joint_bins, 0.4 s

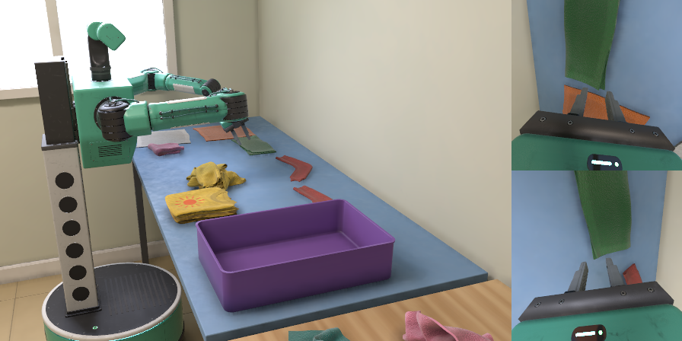R joints 94 9 -98 93 68 -81 -2, 621 67 73, 42 -1 -91, 91 -2 42, 35. L joints 86 57 -89 112 66 -75 -33, 628 284 73, 42 0 -91, -91 1 -42, 35. Torso joints 525. Base. Camera -53 -2063 740, 30 89 -34, 94 -33 -2

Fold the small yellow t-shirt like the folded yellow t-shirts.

126 128 125 128 126 131 129 82 123 128 129 128 124 129 129 80 147 128 128 128
